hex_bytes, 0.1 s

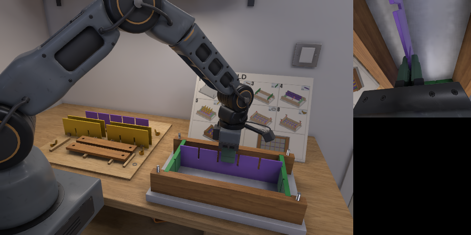R 154 377 593, 0 100 0, -30 0 -95, 5. Base. Camera 463, 0 39 92, 100 -1 0

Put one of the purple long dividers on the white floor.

800800800800800800D33800800800
